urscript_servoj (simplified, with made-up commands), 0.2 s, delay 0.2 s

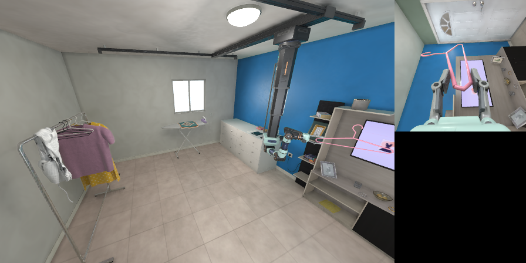R joints 81 97 74 67 -87 -98, 290 -480 1437, 97 -25 0, 0 0 -100, 44. Torso joints 20. Base. Camera -350 -1833 1938, -33 87 -36, 94 35 -2
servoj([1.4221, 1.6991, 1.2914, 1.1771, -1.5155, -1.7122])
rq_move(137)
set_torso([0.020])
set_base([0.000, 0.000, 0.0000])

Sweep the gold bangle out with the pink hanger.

servoj([1.4217, 1.6938, 1.3015, 1.1781, -1.5128, -1.7064])
rq_move(162)
set_base([0.031, 0.017, 0.0593])
